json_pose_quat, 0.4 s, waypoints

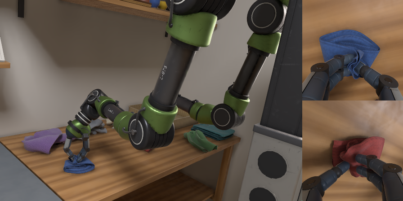R 537 -218 40, 0 35 -94, -47 83 31, 10, tips 0 -14 145, 12 13 146, -12 13 146. L 545 181 40, 0 0 -100, 34 94 0, 0, tips 0 7 146, 12 -5 147, -12 -5 147. Base. Camera -266 745 533, 63 -74 -23, -74 -66 13
{"right": {"position": [0.537, -0.218, 0.040], "rotation": [0.042, -0.236, 0.956, 0.172], "gripper": 0.010, "thumb": [0.000, -0.014, 0.145], "index": [0.012, 0.013, 0.146], "middle": [-0.012, 0.013, 0.146]}, "left": {"position": [0.545, 0.181, 0.040], "rotation": [0.001, 0.174, 0.985, 0.000], "gripper": 0.000, "thumb": [0.000, 0.007, 0.146], "index": [0.012, -0.005, 0.147], "middle": [-0.012, -0.005, 0.147]}, "base": [0.000, 0.000, 0.000]}

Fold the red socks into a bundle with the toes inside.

{"right": {"position": [0.539, -0.221, 0.042], "rotation": [0.041, -0.237, 0.958, 0.156], "gripper": 0.024, "thumb": [0.000, -0.021, 0.145], "index": [0.012, 0.021, 0.146], "middle": [-0.012, 0.020, 0.146]}, "left": {"position": [0.545, 0.182, 0.040], "rotation": [0.002, 0.176, 0.984, 0.000], "thumb": [0.000, -0.020, 0.129], "index": [0.012, 0.016, 0.136], "middle": [-0.012, 0.018, 0.135]}, "base": [0.001, 0.000, -0.001]}
